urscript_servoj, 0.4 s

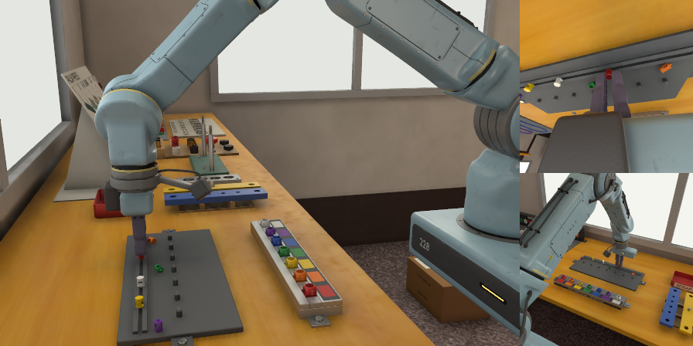R joints 6 50 5 85 -19 52 -11, 650 -29 38, 0 0 -100, -3 -100 0, 8. Torso joints 450. Base. Camera 626 693 321, -20 -95 -24, -98 21 -1
servoj([0.0968, 0.8727, 0.0791, 1.4899, -0.3285, 0.9125, -0.1980])
rq_move(228)
set_torso([0.450])
set_base([0.000, 0.000, 0.0000])

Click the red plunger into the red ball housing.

servoj([0.0524, 0.7931, 0.0806, 1.6066, -0.3239, 0.9248, -0.1621])
rq_move(255)
